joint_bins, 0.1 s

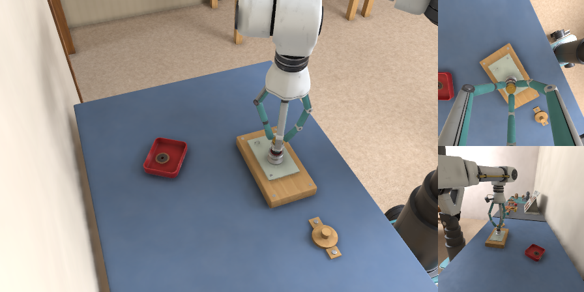R joints 104 44 -88 111 -83 94 124, 462 -109 98, 0 0 -100, -55 83 0, 26, tips 0 -19 200, 18 8 200, -16 11 199. Torso joints 257. Camera 748 445 759, -18 -64 -75, -96 26 0

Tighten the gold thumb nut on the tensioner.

128 128 128 128 128 128 128 76 128 125 128 131 130 128 124 130 128 128
